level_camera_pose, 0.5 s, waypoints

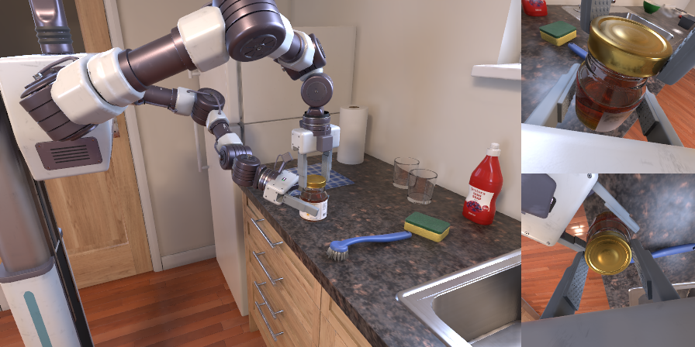R 124 330 751, 0 100 0, 89 0 46, 58. L 142 390 743, 85 26 -46, -48 0 -88, 69. Camera 1399, -1 37 93, 100 3 0
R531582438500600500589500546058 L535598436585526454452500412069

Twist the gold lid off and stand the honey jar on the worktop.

R534575432500600500589500545049 L535599436585526454452500412058
